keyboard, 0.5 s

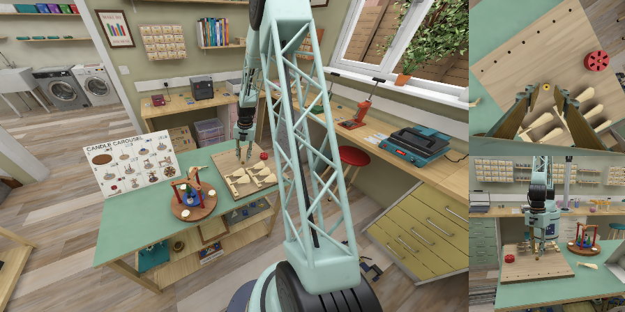R 60 681 783, 0 100 0, 97 0 -26, 42. Base. Camera 758, 0 65 76, 100 0 0

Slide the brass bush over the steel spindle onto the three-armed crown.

> a1 f9 s1
